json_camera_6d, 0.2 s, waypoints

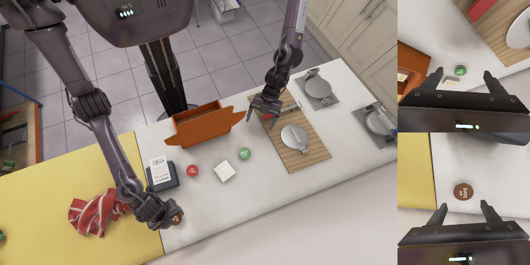R -104 342 699, 22 57 79, 82 -55 16, 76. L 269 -42 787, -9 76 65, 87 37 -31, 93. Base. Camera 847, -5 -35 -93
{"right": {"position": [-0.104, 0.342, 0.699], "rotation": [-0.530, -0.612, 0.587, 0.818, -0.551, 0.164], "gripper": 0.076}, "left": {"position": [0.269, -0.042, 0.787], "rotation": [0.478, -0.537, 0.696, 0.874, 0.372, -0.313], "gripper": 0.093}, "base": [0.000, 0.000, 0.000]}

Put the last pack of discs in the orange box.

{"right": {"position": [-0.104, 0.342, 0.699], "rotation": [-0.530, -0.612, 0.587, 0.818, -0.551, 0.164], "gripper": 0.076}, "left": {"position": [0.268, -0.001, 0.772], "rotation": [0.576, -0.492, 0.653, 0.803, 0.492, -0.337], "gripper": 0.093}, "base": [0.000, 0.000, 0.000]}
